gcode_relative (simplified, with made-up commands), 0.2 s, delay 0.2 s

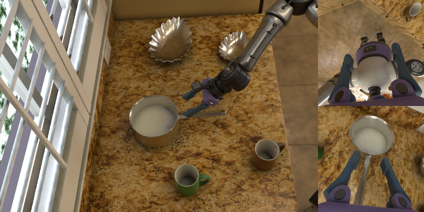R 427 -672 145, 53 -50 -68, -68 -73 0, 54. L 304 -49 472, 0 0 -100, 0 -100 0, 100. Camera 895 -136 1236, -30 -46 -83, -73 67 -11

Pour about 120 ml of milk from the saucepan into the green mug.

T1 G91 G1 X-0.3 Y2.5 Z-0.6 A0.3 B0.4 C0.0 S54.5
T2 G91 G1 X-0.1 Y0.3 Z0.0
